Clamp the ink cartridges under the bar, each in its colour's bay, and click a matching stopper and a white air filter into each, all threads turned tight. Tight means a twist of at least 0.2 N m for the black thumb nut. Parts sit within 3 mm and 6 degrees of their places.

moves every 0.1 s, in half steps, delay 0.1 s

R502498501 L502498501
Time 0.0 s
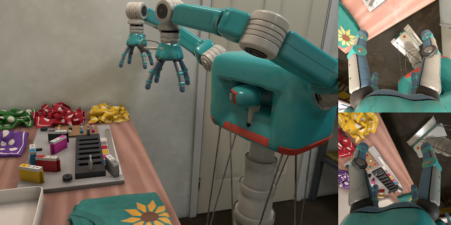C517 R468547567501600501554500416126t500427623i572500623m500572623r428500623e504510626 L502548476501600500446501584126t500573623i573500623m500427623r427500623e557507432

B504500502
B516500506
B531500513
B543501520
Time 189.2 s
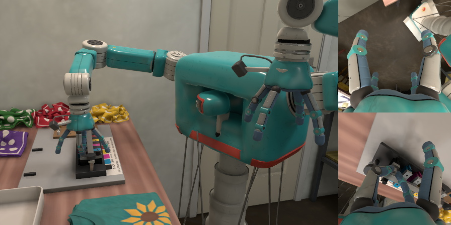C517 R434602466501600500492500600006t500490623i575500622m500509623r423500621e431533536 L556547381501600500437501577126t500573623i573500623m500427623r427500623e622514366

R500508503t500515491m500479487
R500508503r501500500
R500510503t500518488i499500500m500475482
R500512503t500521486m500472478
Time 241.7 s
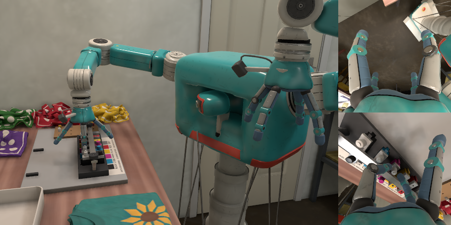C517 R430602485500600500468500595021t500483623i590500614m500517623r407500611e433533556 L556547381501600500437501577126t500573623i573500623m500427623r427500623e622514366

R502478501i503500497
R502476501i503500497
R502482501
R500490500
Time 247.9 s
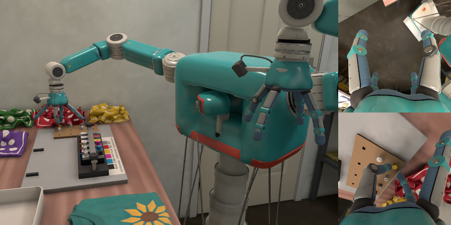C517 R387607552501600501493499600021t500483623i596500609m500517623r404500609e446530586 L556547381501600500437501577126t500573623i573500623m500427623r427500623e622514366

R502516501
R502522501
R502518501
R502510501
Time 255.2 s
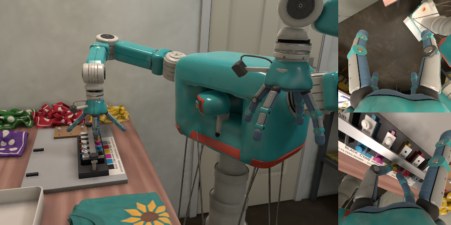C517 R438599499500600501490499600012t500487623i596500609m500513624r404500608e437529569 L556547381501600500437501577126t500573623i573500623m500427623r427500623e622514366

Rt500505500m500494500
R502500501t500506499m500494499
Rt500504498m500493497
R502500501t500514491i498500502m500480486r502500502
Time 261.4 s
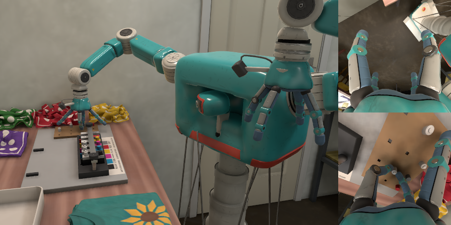C517 R411612549500600500490500600010t500488623i596500609m500512624r405500610e456525595 L556547381501600500437501577126t500573623i573500623m500427623r427500623e622514366

R500498500t500508495i499500501m500486492r501500500
Rt500516489i497500503m500475483r503500502
Rt500521485i494500505m500470476r505500504
R502494501i493500505m500471477r504500503
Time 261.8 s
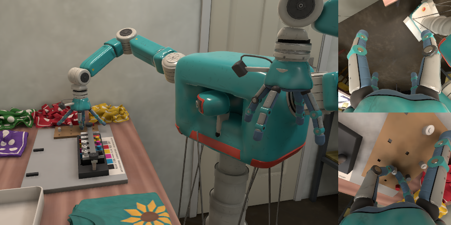C517 R411612549500600500490500600007t500490623i595500610m500510623r408500612e455525595 L556547381501600500437501577126t500573623i573500623m500427623r427500623e622514366

R502482501i494500504r503500502
R500464500t500519487i494500504m500471477r502500501
R502440497i494500504r501500500
R504422491
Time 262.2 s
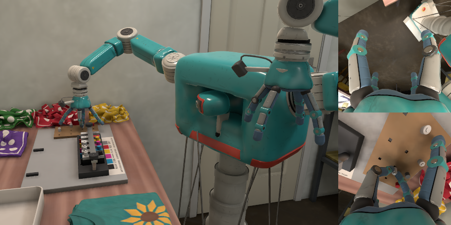C517 R411608549500600501490499600006t500490622i587500616m500509623r416500618e457524596 L556547381501600500437501577126t500573623i573500623m500427623r427500623e622514366

R510424468i494500503
R519440442
R527466416i495500502r497500498
R533486398i495500502
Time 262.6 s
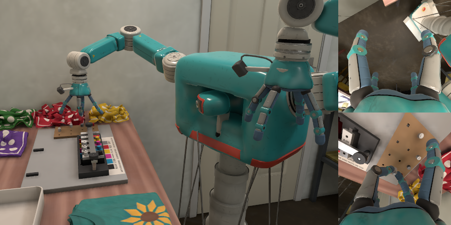C517 R414594542500600500490500600006t500490622i580500620m500509623r419500620e458522596 L556547381501600500437501577126t500573623i573500623m500427623r427500623e622514366

R535496392e446514445
R536498391
R535496392
R535500395
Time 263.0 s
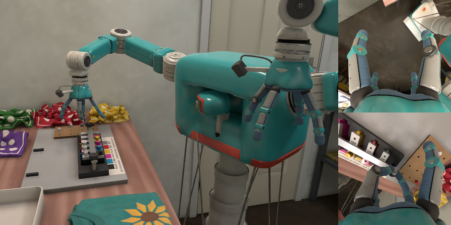C517 R420592519499600500490499600006t500490622i576500621m500509623r419500620e447525585 L556547381501600500437501577126t500573623i573500623m500427623r427500623e622514366

R531508402
R527518416
R520526448
R508528479
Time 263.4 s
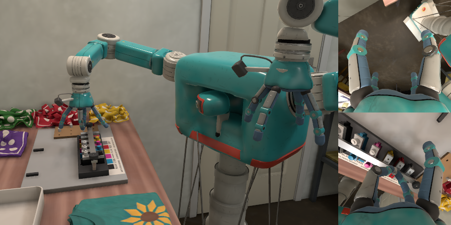C517 R427594498499600501490499600006t500490622i575500621m500509623r419500620e437529568 L556547381501600500437501577126t500573623i573500623m500427623r427500623e622514366

R502518497
hold
R502498501
hold
hold
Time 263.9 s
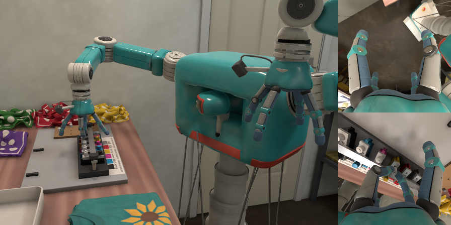C517 R428599495499600500490500600006t500490622i575500622m500509623r419500620e435532565 L556547381501600500437501577126t500573623i573500623m500427623r427500623e622514366

R500504503501500498500
R500510503503500500500
R502512501
R502510501
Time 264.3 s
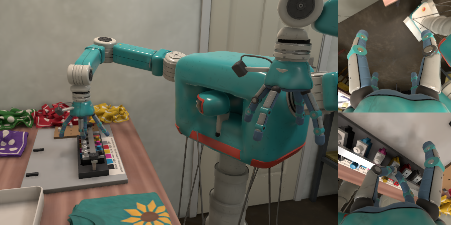C517 R427600496500600502490498600006t500490622i575500622m500509623r418500620e435532565 L556547381501600500437501577126t500573623i573500623m500427623r427500623e622514366

R502506501
hold
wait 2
Rt500510494m500483490r498500499
Rt500499500m500499500r499500500
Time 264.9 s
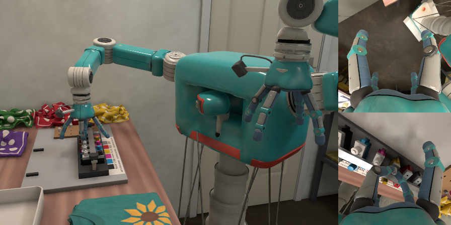C517 R428602496500600502490498600006t500490622i575500622m500509623r418500620e435533565 L556547381501600500437501577126t500573623i573500623m500427623r427500623e622514366

Rt500499500m500501500
R502498501t500498500m500503500
Rt500497499m500503499r501500500
Rt500495500i506500497m500506500r496500498
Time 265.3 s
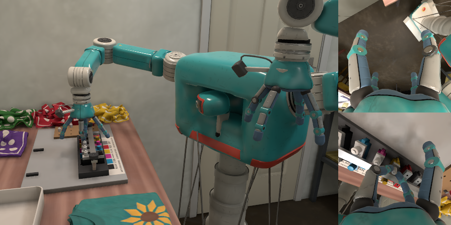C517 R428602496500600502490498600011t500488623i575500622m500512623r418500619e435533565 L556547381501600500437501577126t500573623i573500623m500427623r427500623e622514366

Ri511500494r491500494
Rt500498501i515500491r489500493
hold
R500498500i508500495r494500495
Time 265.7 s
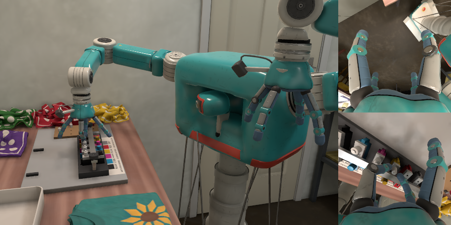C517 R428602496500600502490498600020t500483623i585500617m500517623r411500615e435533565 L556547381501600500437501577126t500573623i573500623m500427623r427500623e622514366

R500494500i505500496r494500495
R500486500i505500496r497500497e502488501
R502478501r497500497
R502476501498500499500t500499500
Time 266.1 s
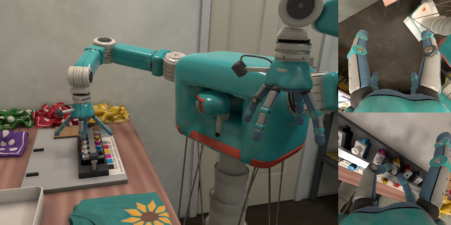C517 R427601495500600502490498600021t500483623i593500611m500517623r406500610e435532565 L556547381501600500437501577126t500573623i573500623m500427623r427500623e622514366

R502482501
hold
hold
hold
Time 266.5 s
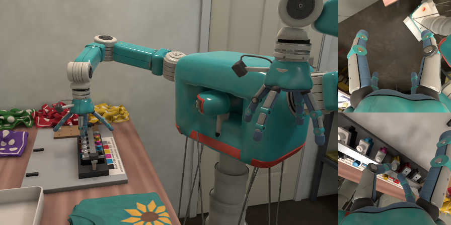C517 R428598496500600501490499600022t500482623i596500609m500517623r404500608e435531565 L556547381501600500437501577126t500573623i573500623m500427623r427500623e622514366

Rt500505500m500495500
R500498500
R501498498t500505500m500495500
Rt500505500m500494500
Rt500505500m500494500
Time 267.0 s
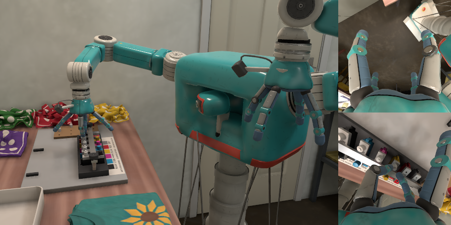C517 R428598495500600501491499600012t500487623i596500609m500513623r404500608e435531565 L556547381501600500437501577126t500573623i573500623m500427623r427500623e622514366

Rt500505500m500494500
Rt500505500m500494500
Rt500505500m500494499
Rt500504498m500493496
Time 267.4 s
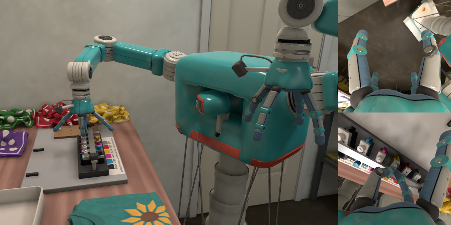C517 R428598495500600501490499600000t500494623i596500609m500506624r404500608e435531565 L556547381501600500437501577126t500573623i573500623m500427623r427500623e622514366

Rt500514491i497500503m500479486r503500503
Rt500518488i495500504m500474481r505500504
Rt500510494i495500504m500484490r505500504
Rt500502499i495500504m500495498r505500504
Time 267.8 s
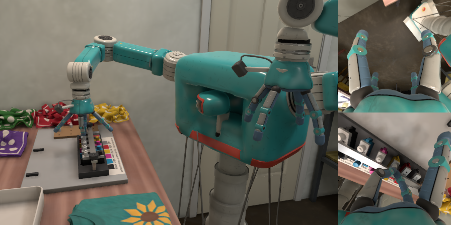C517 R428598495500600501490499600000t500496623i592500612m500504623r407500611e435531565 L556547381501600500437501577126t500573623i573500623m500427623r427500623e622514366

R502500501i495500504m500496497r505500504
Rt500502498i494500504r505500504
R502502501i497500502r504500503
R500502500r501500501
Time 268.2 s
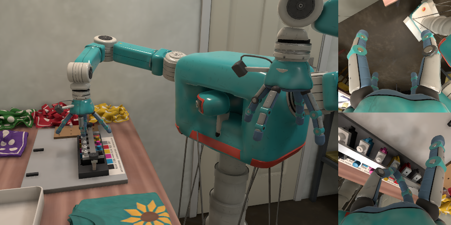C517 R428598495500600501491499600000t500495623i586500616m500505623r412500616e435531565 L556547381501600500437501577126t500573623i573500623m500427623r427500623e622514366

R500504503i499500500m500496498
R500508503i499500500r498500499
R500514503i500500499r497500498
R500518503501500498500t500503498i501500499
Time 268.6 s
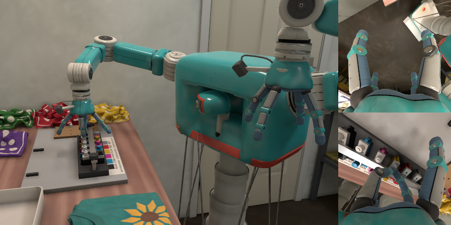C517 R428599496500600501491499600000t500494623i585500617m500503621r412500615e435531565 L556547381501600500437501577126t500573623i573500623m500427623r427500623e622514366

R500524503t500508495i502500499m500490495r497500498
R499530502t500520486i501500500m500476481
R500534503502500497500t500529475i498500502m500466464r501500501
R499532504t500530475i495500503m500465464r503500502
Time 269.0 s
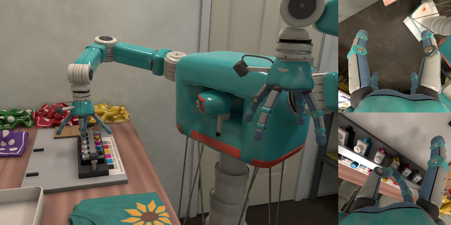C517 R427600496500600500490500600000t500494622i587500616m500501619r410500614e435532565 L556547381501600500437500577126t500573623i573500623m500427623r427500623e622514366

Ri494500503r504500503
Rt500499502i512500491m500504505r492500493
Rt500501502m500502505
Rt500502501r493500494
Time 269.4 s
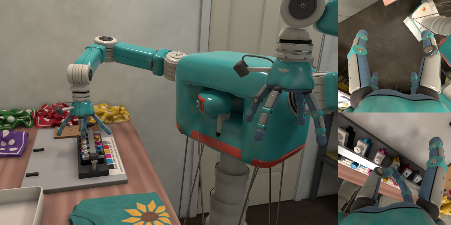C517 R427600496500600500490500600000t500492624i589500614m500500619r409500613e435532565 L556547381501600500437500577126t500573623i573500623m500427623r427500623e622514366

R502516501503500500500t500508495i503500498m500500501r497500497
R502494497502500501500t500511493i498500502m500500501r499500499
R502484497500500500500t500513493m500497499
R503484500t500512494m500495498r499500499
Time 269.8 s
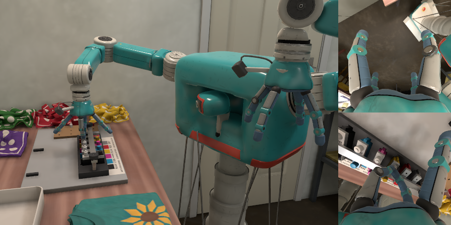C517 R427599495500600501490499600000t500491624i595500610m500499619r408500612e435532565 L555547381501600500437501577126t500573623i573500623m500427623r427500623e622514366

R503490500499500502500t500512494m500493496r499500500 L503496502
Rt500513493i499500501m500492495
Rt500514492i499500501m500491494r500500499
Rm500490493r502500501
